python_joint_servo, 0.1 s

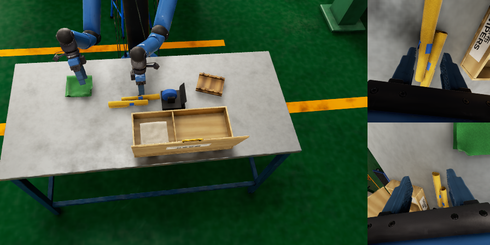R joints 23 19 123 24 -115 -98, 540 -323 1009, 51 18 -84, -86 4 -51, 60. L joints -29 35 87 -6 -111 -64, 587 -41 941, 21 0 -98, 98 -1 21, 44. Torso joints 636. Base. Camera 1534 -88 2312, -46 15 -88, 18 98 8
right.servo_j([0.402, 0.330, 2.150, 0.413, -2.006, -1.712])
right.gripper.move(0.060)
left.servo_j([-0.510, 0.606, 1.520, -0.110, -1.937, -1.116])
left.gripper.move(0.044)
torso.move(0.636)
base.move(0.000, 0.000, 0.000)

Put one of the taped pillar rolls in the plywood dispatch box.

left.servo_j([-0.505, 0.618, 1.491, -0.094, -1.940, -1.112])
